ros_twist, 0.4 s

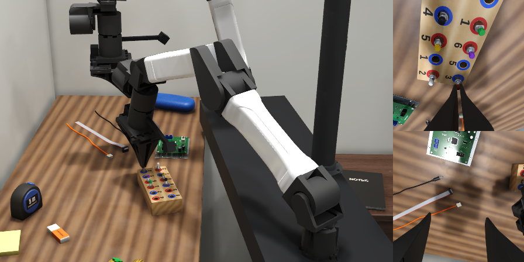R 359 -319 188, 1 1 -100, 1 100 1, 75. L 341 -156 59, 16 -28 -95, 88 48 0, 4. Camera 421 1232 784, -13 -90 -42, -99 15 0

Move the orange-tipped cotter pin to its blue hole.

right_twist: {linear: {x: 0.000, y: 0.000, z: 0.000}, angular: {x: 0.00, y: 0.00, z: 0.00}}
right_gripper: {position: 0.075}
left_twist: {linear: {x: -0.003, y: 0.005, z: -0.013}, angular: {x: 0.01, y: 0.01, z: 0.00}}
left_gripper: {position: 0.021}
